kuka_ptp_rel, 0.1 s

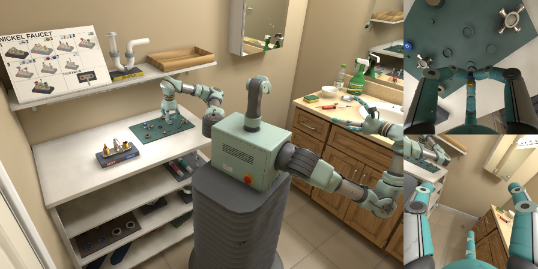R joints 41 46 19 117 -91 101 -133, 398 -250 293, 29 95 -9, 95 -30 -4, 142, tips 0 -82 147, 71 41 147, -71 41 147. L joints 85 34 71 120 -36 -140 56, 118 612 77, 2 12 -99, 90 -44 -3, 12, tips 0 14 131, 12 -7 133, -12 -6 133. Torso joints 249. Base. Camera -793 -466 861, 63 56 -54, 66 -75 -1

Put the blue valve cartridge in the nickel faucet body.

L: PTP_REL {A1 0.29, A2 2.75, A3 -1.10, A4 2.07, A5 0.23, A6 0.44, A7 -1.80}
L: GRIP(0.0)
